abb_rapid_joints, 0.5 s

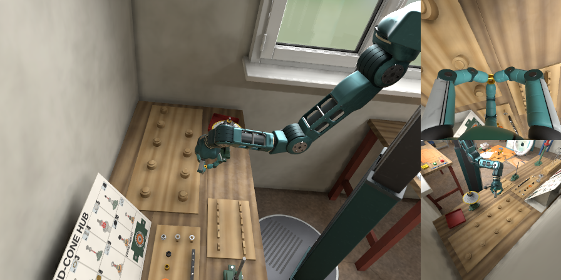R joints -48 25 76 -34 -79 -121, 440 315 94, 1 0 -100, -98 19 -1, 13, tips 0 -14 136, 13 8 137, -13 8 137. Torso joints 728. Base. Camera -6 928 914, 44 -61 -66, -75 -65 11
MoveAbsJ [-48.2,25.0,75.9,-34.4,-79.4,-120.8], vmax, fine, tool0;
g_MoveTo 13.2;
Set_thumb [0.0,-14.4,136.2];
Set_index [13.0,7.5,137.0];
Set_middle [-13.3,7.7,136.9];
Set_torso [727.8];
Set_base [0.0,0.0,0.0];

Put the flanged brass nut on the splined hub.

MoveAbsJ [-48.2,25.0,75.9,-34.3,-79.5,-120.9], vmax, fine, tool0;
g_MoveTo 0.0;
Set_thumb [0.0,-9.2,132.6];
Set_index [3.0,2.5,129.0];
Set_middle [-3.3,2.7,128.9];
Set_base [0.0,0.0,-0.1];
